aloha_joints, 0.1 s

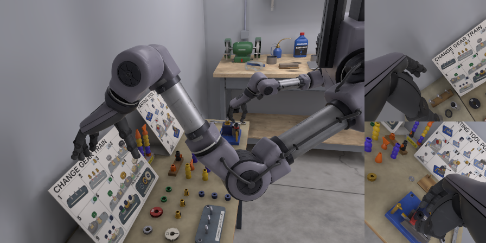R joints -24 51 125 36 -54 17, 393 -388 118, 0 0 -100, 97 23 0, 25, tips 15 27 124, 22 66 126, 5 67 125, -11 40 66, -27 38 59. L joints 54 27 96 28 -113 3, 593 425 437, 0 0 -100, -100 0 0, 96, tips 15 12 123, 26 -105 124, 5 -106 125, -16 -106 122, -40 -102 103. Torso joints 649. Base. Camera 272 868 759, 28 -85 -45, -96 -28 -8
[0.944, 0.470, 1.681, 0.489, -1.967, 0.054, 1.00, 0.015, 0.012, 0.123, 0.026, -0.105, 0.124, 0.005, -0.106, 0.125, -0.016, -0.106, 0.122, -0.040, -0.102, 0.103, -0.415, 0.897, 2.188, 0.620, -0.948, 0.298, 0.26, 0.015, 0.027, 0.124, 0.022, 0.066, 0.126, 0.005, 0.067, 0.125, -0.011, 0.040, 0.066, -0.027, 0.038, 0.059, 0.649, 0.000, 0.000, 0.000]

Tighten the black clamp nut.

[0.944, 0.470, 1.681, 0.488, -1.967, 0.054, 1.00, 0.015, 0.012, 0.123, 0.026, -0.105, 0.124, 0.005, -0.106, 0.125, -0.016, -0.106, 0.122, -0.040, -0.102, 0.103, -0.414, 0.917, 2.181, 0.655, -0.931, 0.266, 0.24, 0.015, 0.028, 0.124, 0.022, 0.065, 0.126, 0.005, 0.066, 0.125, -0.012, 0.040, 0.066, -0.027, 0.038, 0.059, 0.649, 0.000, 0.000, -0.001]
